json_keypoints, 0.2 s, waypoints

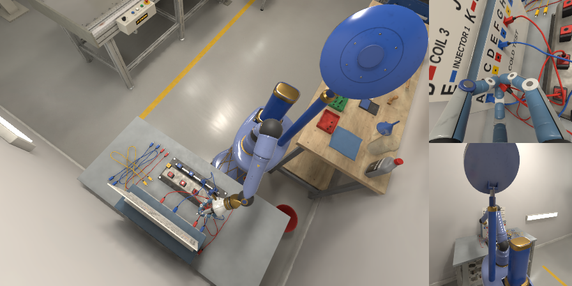R 604 -44 250, 61 -55 -57, -55 23 -80, 6, tips 0 -9 144, 10 0 145, -13 5 146. Base. Camera 661 -23 1315, -35 -15 -92, -54 84 7
{"arm": {"points": [531.2, 21.7, 318.6, 610.9, -47.4, 260.0, 596.7, -41.3, 239.2], "thumb": [0.0, -8.9, 143.8], "index": [10.4, 0.3, 144.6], "middle": [-12.7, 4.9, 145.7]}, "base": [0.0, 0.0, 0.000]}

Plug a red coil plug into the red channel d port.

{"arm": {"points": [522.2, -25.8, 313.7, 614.4, -84.9, 260.3, 587.6, -83.0, 228.4], "thumb": [0.0, 11.6, 130.3], "index": [-19.9, -11.6, 121.3], "middle": [19.1, -11.4, 121.2]}}
